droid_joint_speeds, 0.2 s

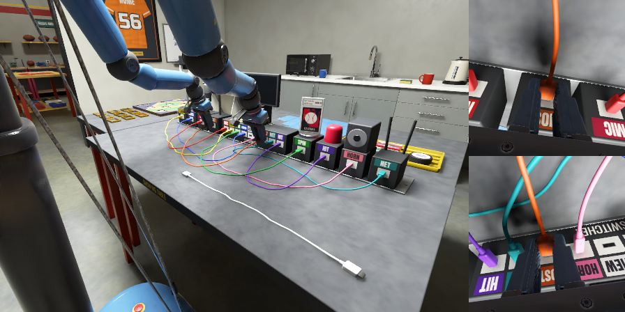R joints -25 28 49 -11 -56 29, 626 -2 64, 40 1 -92, -1 100 0, 19. L joints 13 20 63 6 -60 -14, 623 319 64, 40 0 -92, 0 100 0, 19. Torso joints 831. Base. Camera -102 -586 377, 65 66 -39, 71 -71 -1

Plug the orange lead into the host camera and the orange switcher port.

[0.02, 0.14, -0.27, 0.00, 0.12, 0.00, 1.00, -0.02, 0.10, -0.16, -0.01, 0.06, 0.02, 1.00, 0.000, -0.002, 0.000, 0.00]
